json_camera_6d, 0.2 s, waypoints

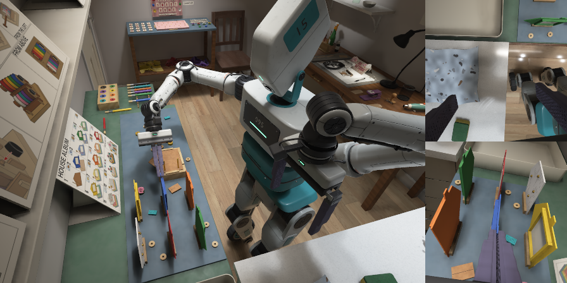R -202 124 1011, 17 98 -10, -96 13 -26, 2. L 190 149 614, -3 76 65, -45 -59 67, 128. Base. Camera 912, 3 -76 -65
{"right": {"position": [-0.202, 0.124, 1.011], "rotation": [0.241, -0.143, -0.960, -0.956, 0.134, -0.260], "gripper": 0.002}, "left": {"position": [0.190, 0.149, 0.614], "rotation": [-0.892, 0.277, -0.358, -0.451, -0.593, 0.667], "gripper": 0.128}, "base": [0.000, 0.000, 0.000]}

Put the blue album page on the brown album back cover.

{"right": {"position": [-0.202, 0.120, 1.007], "rotation": [0.241, -0.143, -0.960, -0.956, 0.133, -0.260], "gripper": 0.000}, "left": {"position": [0.190, 0.149, 0.614], "rotation": [-0.892, 0.277, -0.358, -0.451, -0.593, 0.667], "gripper": 0.128}, "base": [0.000, 0.000, 0.000]}
